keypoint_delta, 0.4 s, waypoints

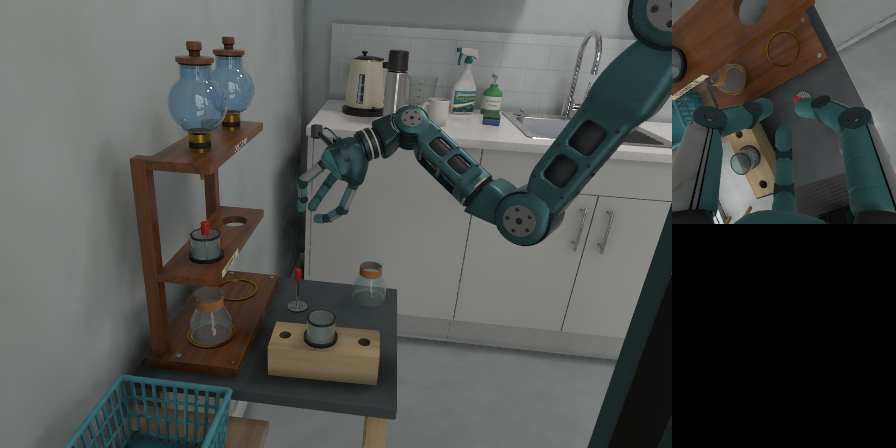R -29 356 894, -52 85 6, 79 46 41, 27, tips 0 -22 152, 19 11 152, -19 11 152. Camera 588, 2 40 92, 100 -5 0

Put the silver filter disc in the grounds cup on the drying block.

R486576502510509496520508499t500500500i500500500m500500500
